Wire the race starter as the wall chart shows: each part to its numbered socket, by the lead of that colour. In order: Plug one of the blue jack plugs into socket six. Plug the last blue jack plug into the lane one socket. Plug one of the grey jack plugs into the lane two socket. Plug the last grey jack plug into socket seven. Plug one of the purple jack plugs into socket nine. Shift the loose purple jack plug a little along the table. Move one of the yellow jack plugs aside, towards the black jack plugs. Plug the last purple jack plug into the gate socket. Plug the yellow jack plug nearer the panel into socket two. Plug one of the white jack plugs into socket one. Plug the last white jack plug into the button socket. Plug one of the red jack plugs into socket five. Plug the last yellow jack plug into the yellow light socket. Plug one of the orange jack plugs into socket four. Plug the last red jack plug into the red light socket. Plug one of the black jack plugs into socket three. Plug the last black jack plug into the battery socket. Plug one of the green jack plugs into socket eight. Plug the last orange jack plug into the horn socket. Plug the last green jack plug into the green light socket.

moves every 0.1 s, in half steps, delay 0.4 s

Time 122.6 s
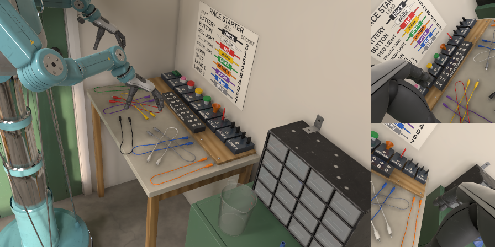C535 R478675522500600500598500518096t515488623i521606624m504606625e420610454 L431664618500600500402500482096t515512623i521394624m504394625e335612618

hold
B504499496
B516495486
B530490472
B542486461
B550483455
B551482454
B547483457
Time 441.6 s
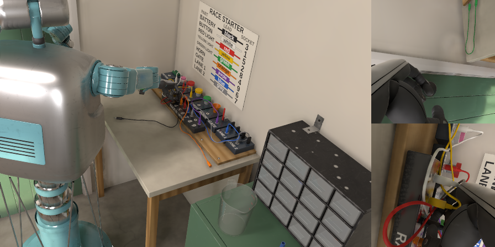C535 R513734635568555452559499581000t516536605i518557609m506545562e477674574 L381674600451586512475499403012t518472607i517434608m507456574e332618598

hold
R500500500500500500500
hold
hold
hold
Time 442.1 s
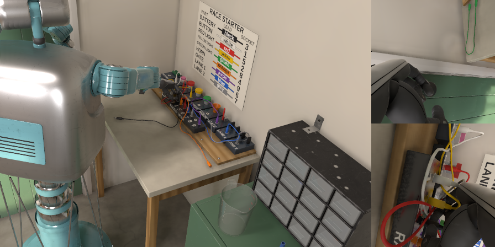C535 R513734635568555451558500581000t517536606i519556609m506545562e478673574 L381674601451586512475499403012t518472607i517434608m507456574e332618598

Rt502516491
Rt502512494i502488492m500500502
Rt501503498i500498496m500499506
Rt500495500i498507499m500497508
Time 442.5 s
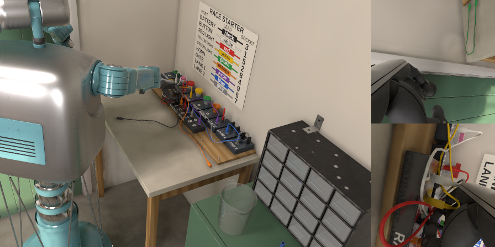C535 R513734635568556452558499581000t517536606i519556609m506545562e478673574 L381674600451586512475499403012t518472607i517434608m507456574e332618598

Rt499492501i497510499m500499508
Rt500492502i498510500m500500506
Rt500495500i498507499m500501504
Rt500499499
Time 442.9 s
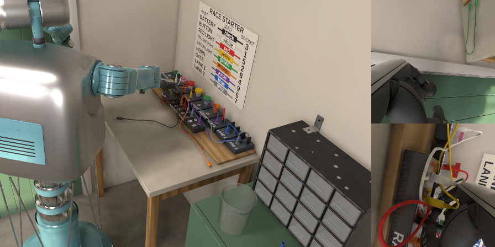C535 R513733635568555452558499581000t518536606i521557609m506544565e478673574 L381674600451586512475499403012t518472607i517434608m507456574e332618598

Ri499502500
R497502499497500499500i499500500
R494498502494502499500
R487486506i499498500
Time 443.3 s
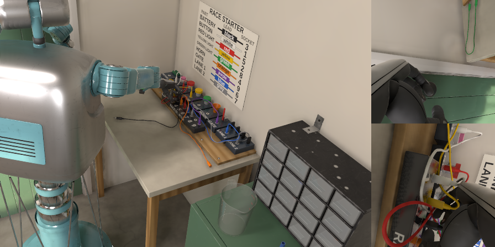C535 R513733635568555452558499581013t517527607i517568607m506543574e478673574 L381674601451586512475499403012t518472607i517434608m507456574e332618598

R480474513i500498501
R478456514i500498501
R485444510i500498500
R492438498502494503500
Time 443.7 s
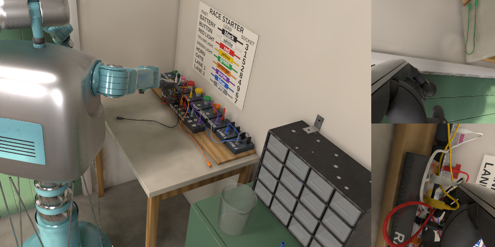C535 R513733635568555451559500581014t517528606i517569607m506543574e477673575 L381674600451586512475499403012t518472607i517434608m507456574e332618598

R496436486505488508500
R498440468508484512500
R494450454509478518500e604460447
R491458446509474521500e599464436
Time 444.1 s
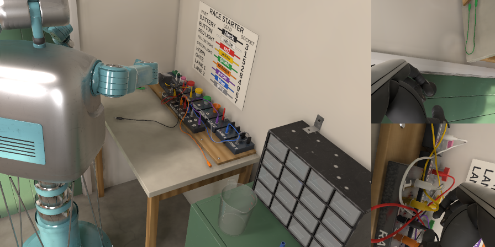C535 R509724638568554450559501581013t517528606i517567608m506543574e477669576 L381674601451586512475499403012t518472607i517434608m507456574e332618598

R491460434511472524500e596468421
R487460418511466531500e602468396
R486460409510462534500
R487466411507462533500
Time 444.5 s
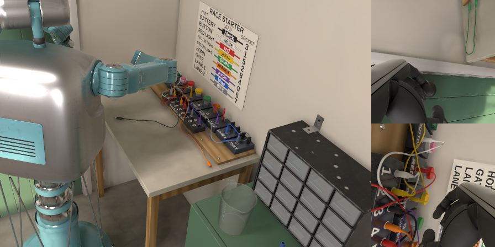C535 R507712633568563463547501588012t517528606i517566608m506543574e498660568 L381674601451586512475499403012t518472607i517434608m507456574e332618598

R488476427504470528500
R492490451502480518500
R494500473499490510500
hold
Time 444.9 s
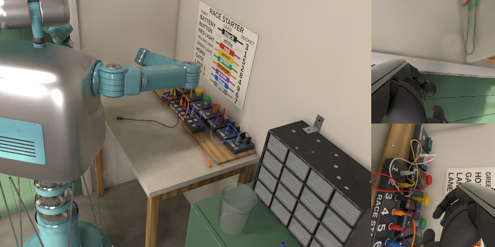C535 R504704617560578486523500597012t517528606i517566608m506543574e519654547 L381674601451586512475499403012t518472607i517434608m507456574e332618598

hold
hold
hold
R502500499
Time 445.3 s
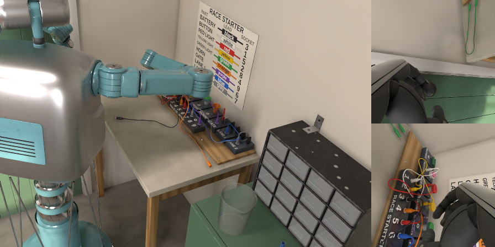C535 R502701606550587497507500600012t517528606i517566608m506543574e526651530 L381674601451586512475499403012t518472607i517434608m507456574e332618598

hold
hold
hold
B501499504
B504496516
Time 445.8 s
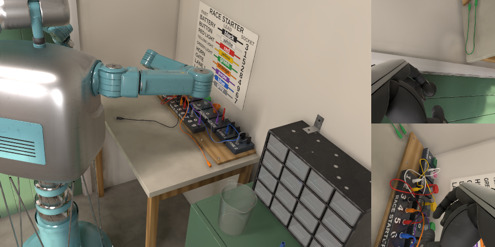C535 R502701605549587496507500600012t517528606i517566608m506543574e527651530 L381674601451586512475499403012t518472607i517434608m507456574e332618598

R501500502 B508492532
B512488547
B515485558
B516485563
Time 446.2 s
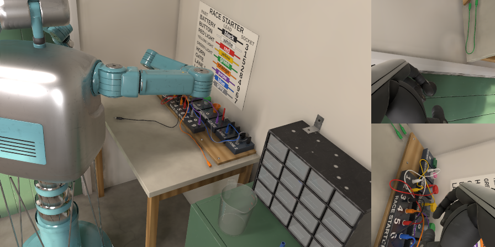C535 R501701607549587497506500600012t517528606i517566608m506543574e527651530 L381674601451586511476499403012t518472607i517434608m507456574e332618598

B515486560
B513487552
B510490539
B506495522
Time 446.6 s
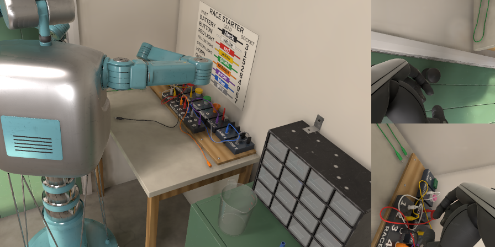C535 R490701627549587504490500600012t517528606i517566608m506543574e527651553 L372674603450586503491499400012t518472607i517434608m507456574e325618593

hold
hold
hold
hold
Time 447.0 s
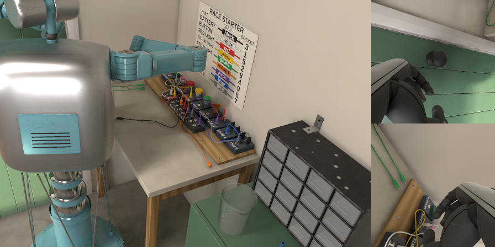C535 R477702645548587511476501597012t517528606i517566608m506543574e523651579 L363674604450586496506499400012t518472607i517434608m507456574e318618586

hold
hold
hold
R496504491499502506500
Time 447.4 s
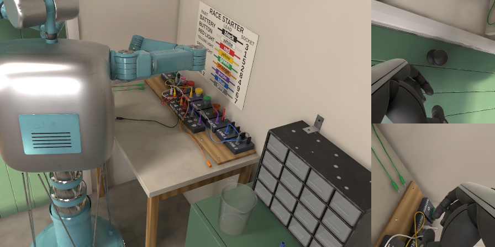C535 R476701645548587512476500597012t517528606i517566608m506543574e523651581 L363674603450586496506499400012t518472607i517434608m507456574e317618585

R492508477497504514500
R487514458494506528500
R483520444492510543500
R479528435489512553500
R477532432489514557500
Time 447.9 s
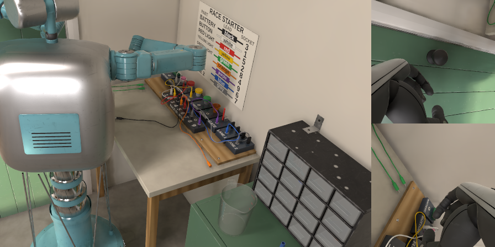C535 R476702644547588511476500597012t517528606i517566608m506543574e523651580 L363674603450586496506499400012t518472607i517434608m507456574e317618585

R475538433492514558500
R474542431494514557500
R474550431497514557500
R475554433497514557500
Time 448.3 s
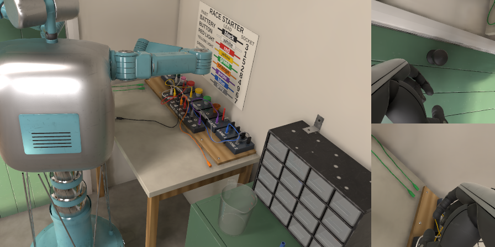C535 R471706633521598504483500599012t517528606i517566608m506543574e529650571 L363674603450586496506499400012t518472607i517434608m507456574e317618585

R476554441497510547500
R476554451499508539500
R477554458500508536500
R478564462500508529500
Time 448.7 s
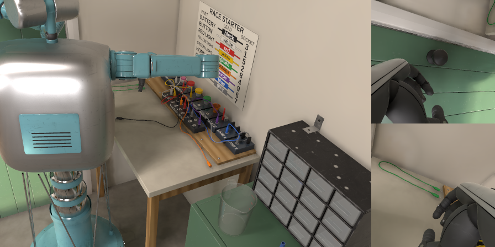C535 R464716618478598500494499600012t517528606i517566608m506543574e534646555 L363674603450586496506499400012t518472607i517434608m507456574e317618585

R474574467500506522500
R477562479500502514500
R485542491
R494520499
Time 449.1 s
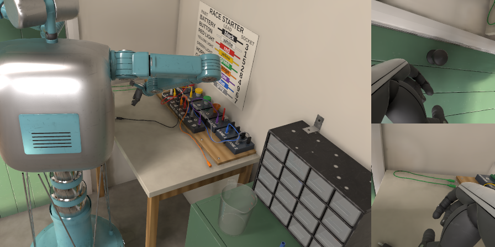C535 R458727607449586501501499600012t517528606i517566608m506543574e535647552 L363674603450586496506499400012t518472607i517434608m507456574e317618585

R497506499
hold
hold
R494502502
